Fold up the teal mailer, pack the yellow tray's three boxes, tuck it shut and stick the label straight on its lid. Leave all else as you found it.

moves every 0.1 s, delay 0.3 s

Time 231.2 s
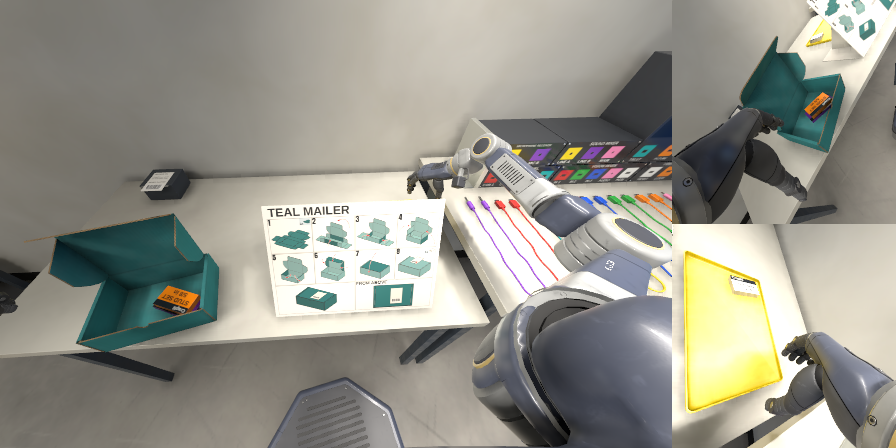C548 R573625394507599510420499559072t515503624i521590625m504590625r488591621l472593608e606573300 L350597274504600508455508411096t515512623i521395625m504393625r488393622l473397603e380577195

B491487520
R502499499500500500500 B487480531
R503499498 B483474541
B479468550
B476463557
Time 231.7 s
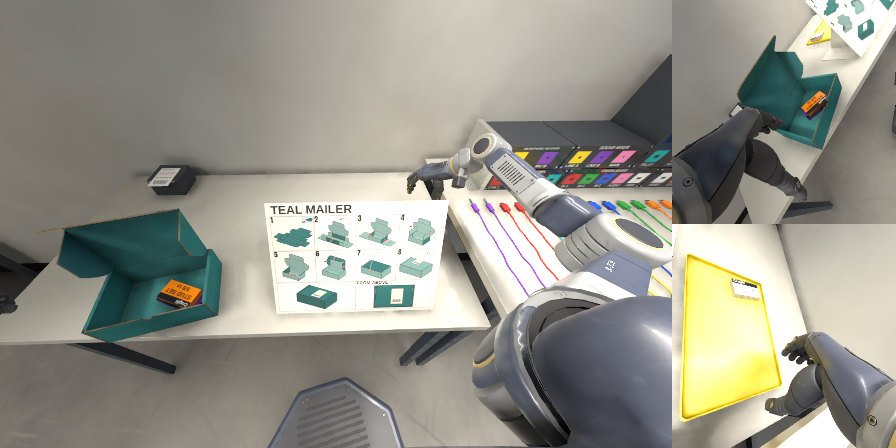C548 R573625393507599510419500559072t515503624i521590625m504590625r488591621l472593608e607573298 L350598274504600507455508411096t515512623i521395625m504393625r488393622l473397603e379577197

B474458564
B473454570
B471451575
B470450577
B469449578
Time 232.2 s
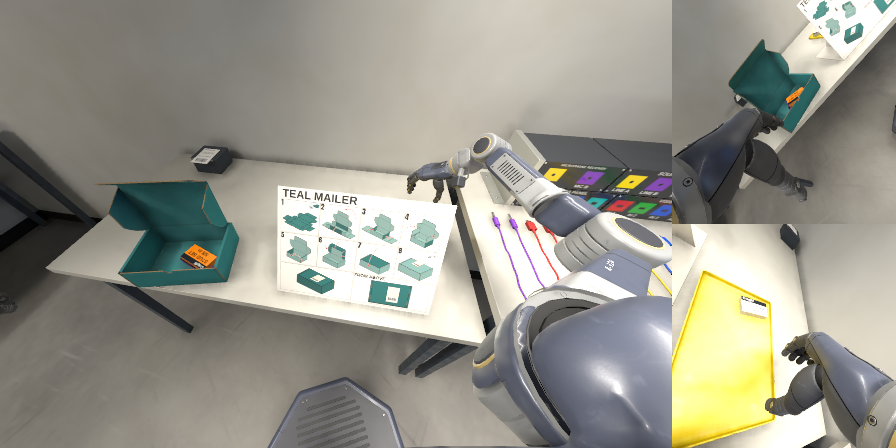C548 R573624394507599510419500559072t515503624i521590625m504590625r488591621l472593608e606573298 L350598274504600508455509411096t515512623i521395625m504393625r488393622l473397603e377577200

B470449578
B470450577
B471452574
B473455569
B475459563
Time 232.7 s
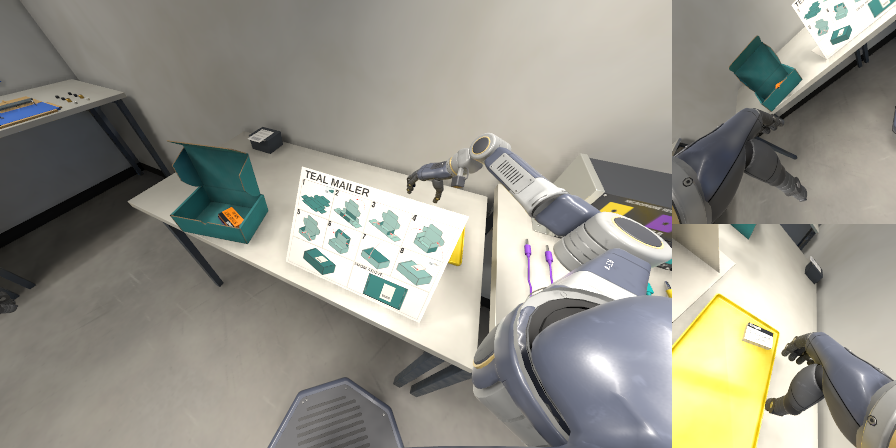C548 R572624394507599510419500559072t515503624i521590625m504590625r488591621l472593608e605573299 L350597274504600508455509411096t515512623i521395625m504393625r488393622l473397603e376577201

B478464555
B481470547
B484476538
B488482529
B492489519
